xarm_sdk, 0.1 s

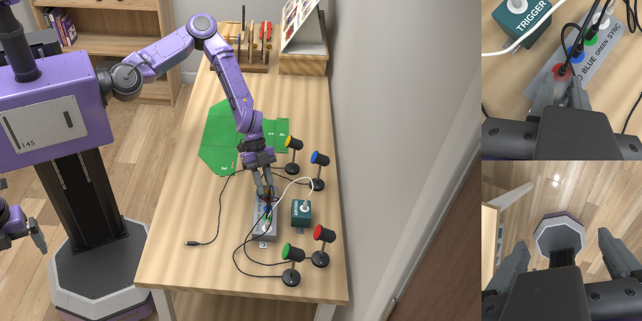R 521 -107 248, 0 0 -100, 0 -100 0, 94. L 429 542 62, 62 -2 -79, -3 -100 0, 22. Base. Camera 1169 121 1013, -65 30 -70, 42 91 0
right.set_servo_cartesian([521.0, -107.0, 247.7, 180.0, 0.0, -0.1])
right.set_gripper_position(850)
left.set_servo_cartesian([428.8, 541.6, 62.5, 179.9, -38.2, -1.7])
left.set_gripper_position(203)
base.move(0.0, 0.0, 0.0)

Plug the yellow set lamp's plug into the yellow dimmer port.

right.set_servo_cartesian([520.9, -107.4, 247.7, 180.0, 0.0, -0.1])
left.set_servo_cartesian([409.8, 529.9, 74.1, 178.7, -28.5, 3.4])
